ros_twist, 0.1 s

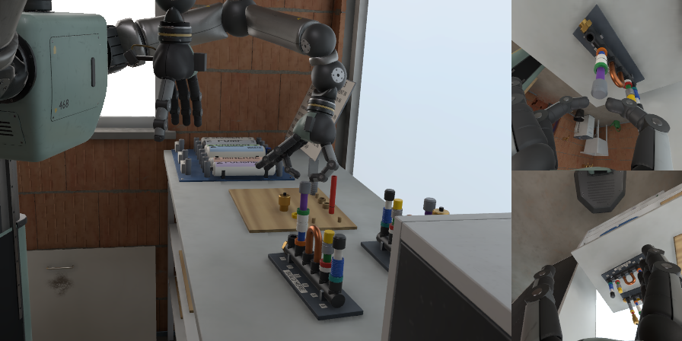R 361 -66 360, 0 0 -100, 0 100 0, 126, tips 0 -75 145, 23 74 147, 0 74 147, -23 74 147. L 581 152 216, -14 -32 -94, 96 -29 -4, 22, tips 0 21 129, 23 -103 129, 0 -18 131, -23 -101 130. Base. Camera 711 -1074 573, -18 95 -27, 98 20 4

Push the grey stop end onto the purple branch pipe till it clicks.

right_twist: {linear: {x: 0.000, y: 0.000, z: 0.000}, angular: {x: 0.00, y: 0.00, z: 0.00}}
right_gripper: {position: 0.126}
right_thumb: {thumb_x: 0.000, thumb_y: 0.000, thumb_z: 0.000}
right_index: {index_x: 0.000, index_y: 0.000, index_z: 0.000}
right_middle: {middle_x: 0.000, middle_y: 0.000, middle_z: 0.000}
right_ring: {ring_x: 0.000, ring_y: 0.000, ring_z: 0.000}
left_twist: {linear: {x: 0.000, y: 0.000, z: 0.000}, angular: {x: 0.00, y: 0.00, z: 0.00}}
left_gripper: {position: 0.015}
left_thumb: {thumb_x: 0.000, thumb_y: 0.000, thumb_z: 0.000}
left_index: {index_x: 0.000, index_y: 0.000, index_z: 0.000}
left_middle: {middle_x: 0.000, middle_y: 0.014, middle_z: 0.000}
left_ring: {ring_x: 0.000, ring_y: 0.000, ring_z: 0.000}
cmd_vel: {linear: {x: 0.000, y: 0.000}, angular: {z: 0.00}}
